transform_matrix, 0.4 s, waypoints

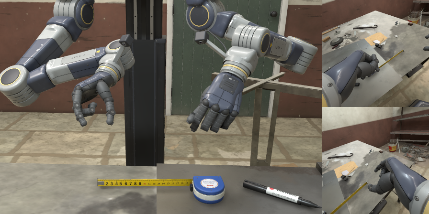R 487 -61 128, 69 31 -66, 51 -85 13, 29, tips 15 16 125, 15 77 125, 7 43 74, -10 40 66, -22 39 59. L 511 163 119, -8 -40 -91, -98 21 0, 0, tips 38 -80 89, 21 -46 118, 6 -33 85, -9 -31 76, -21 -38 54. Camera 1186 107 404, -94 -3 -33, -4 100 1
right matrix: 0.520 0.508 0.687 0.487 0.425 -0.851 0.308 -0.061 0.741 0.132 -0.659 0.128; gripper: 0.029; thumb: 0.015 0.016 0.125; index: 0.015 0.077 0.125; middle: 0.007 0.043 0.074; ring: -0.010 0.040 0.066; little: -0.022 0.039 0.059
left matrix: -0.195 -0.977 -0.084 0.511 -0.893 0.212 -0.397 0.163 0.405 -0.003 -0.914 0.119; gripper: 0.000; thumb: 0.038 -0.080 0.089; index: 0.021 -0.046 0.118; middle: 0.006 -0.033 0.085; ring: -0.009 -0.031 0.076; little: -0.021 -0.038 0.054

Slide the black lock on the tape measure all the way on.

done
